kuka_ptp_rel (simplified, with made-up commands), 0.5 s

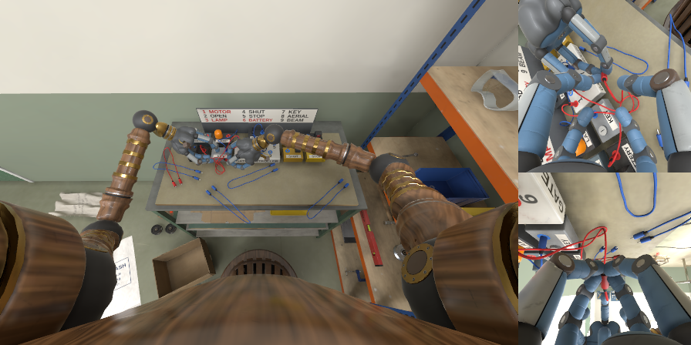R joints 35 55 -100 95 79 -45 -81, 611 139 146, 0 71 -71, -71 50 50, 9, tips 0 -13 174, 11 0 173, 4 15 175, -16 -4 176. L joints 71 37 -74 102 81 -94 22, 611 223 216, 0 -71 -71, -100 0 0, 58, tips 0 39 179, 38 0 179, 0 -39 179, -38 0 178. Torso joints 572. Base. Head 0 60. Camera 104 1 919, 50 0 -87, 0 -100 0

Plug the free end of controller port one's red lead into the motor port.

R: GRIP(0.0)
L: PTP_REL {A1 -1.78, A2 -3.35, A3 -2.78, A4 -0.74, A5 -5.29, A6 2.97, A7 0.16}
